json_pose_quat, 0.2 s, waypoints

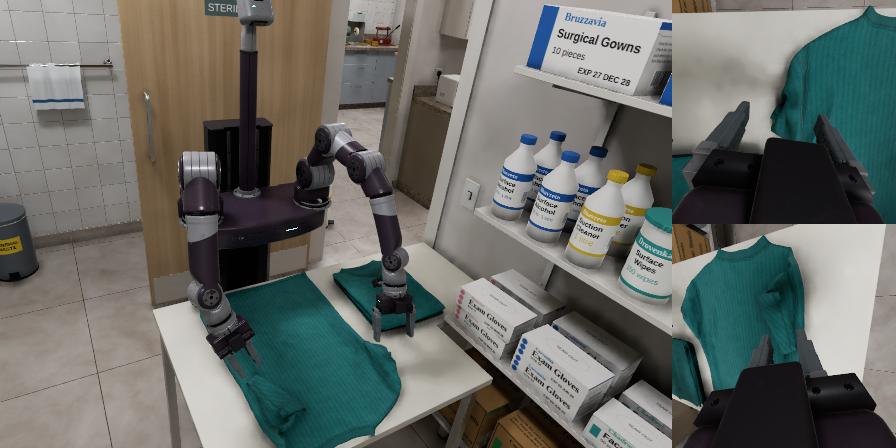R 519 -212 949, 29 36 -89, 15 -93 -33, 36. L 542 221 910, 33 -7 -94, -22 -98 0, 94. Base. Camera 1285 -513 1815, -73 48 -48, 50 86 10
{"right": {"position": [0.519, -0.212, 0.949], "rotation": [0.177, -0.970, -0.050, -0.157], "gripper": 0.036}, "left": {"position": [0.542, 0.221, 0.910], "rotation": [0.019, 0.979, -0.107, 0.170], "gripper": 0.094}, "base": [0.000, 0.000, 0.000]}

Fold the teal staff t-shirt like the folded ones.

{"right": {"position": [0.534, -0.203, 0.925], "rotation": [0.201, -0.963, -0.045, -0.175], "gripper": 0.034}, "left": {"position": [0.542, 0.222, 0.910]}}
